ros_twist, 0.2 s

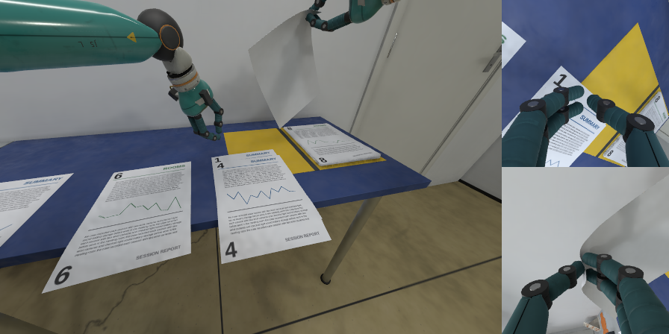R 757 -161 1109, 75 64 -17, -12 -12 -98, 0, tips 0 -9 147, 12 5 148, -12 5 148. L 647 100 843, 36 -24 -90, 77 -48 43, 3, tips 0 11 145, 12 -10 147, -12 -10 147. Base. Head 0 35. Camera 196 -1 1036, 82 0 -57, 0 -100 0

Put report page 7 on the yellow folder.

right_twist: {linear: {x: 0.000, y: 0.000, z: 0.000}, angular: {x: 0.00, y: 0.00, z: 0.00}}
right_gripper: {position: 0.000}
right_thumb: {thumb_x: 0.000, thumb_y: 0.000, thumb_z: 0.000}
right_index: {index_x: 0.000, index_y: 0.000, index_z: 0.000}
right_middle: {middle_x: 0.000, middle_y: 0.000, middle_z: 0.000}
left_twist: {linear: {x: 0.000, y: 0.000, z: 0.000}, angular: {x: 0.00, y: 0.00, z: 0.00}}
left_gripper: {position: 0.003}
left_thumb: {thumb_x: 0.000, thumb_y: 0.000, thumb_z: 0.000}
left_index: {index_x: 0.000, index_y: 0.000, index_z: 0.000}
left_middle: {middle_x: 0.000, middle_y: 0.000, middle_z: 0.000}
cmd_vel: {linear: {x: 0.127, y: -0.145}, angular: {z: 0.12}}
head: {pan: 0.00, tilt: 0.00}
